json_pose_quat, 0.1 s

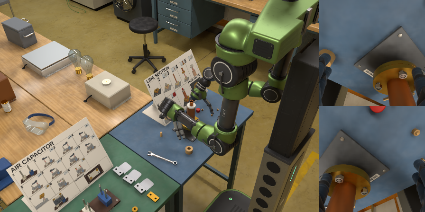R 411 -71 953, -24 20 -95, -65 -76 0, 126, tips 0 -75 145, 12 74 146, -12 74 147. L 416 84 953, -24 -20 -95, 64 -77 0, 126, tips 0 75 145, 12 -74 147, -12 -74 146. Base. Camera -354 1051 2200, 52 -54 -66, -74 -67 -4
{"right": {"position": [0.411, -0.071, 0.953], "rotation": [0.053, -0.927, 0.340, 0.149], "gripper": 0.126, "thumb": [0.000, -0.075, 0.145], "index": [0.012, 0.074, 0.146], "middle": [-0.012, 0.074, 0.147]}, "left": {"position": [0.416, 0.084, 0.953], "rotation": [0.054, 0.929, 0.336, -0.148], "gripper": 0.126, "thumb": [0.000, 0.075, 0.145], "index": [0.012, -0.074, 0.147], "middle": [-0.012, -0.074, 0.146]}, "base": [0.000, 0.000, 0.000]}

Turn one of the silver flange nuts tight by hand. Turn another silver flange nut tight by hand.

{"right": {"position": [0.396, -0.070, 0.953], "thumb": [0.000, -0.076, 0.146], "middle": [-0.012, 0.074, 0.146]}, "left": {"position": [0.409, 0.106, 0.953], "rotation": [0.054, 0.929, 0.337, -0.147], "thumb": [0.000, 0.075, 0.146], "index": [0.012, -0.073, 0.146]}}
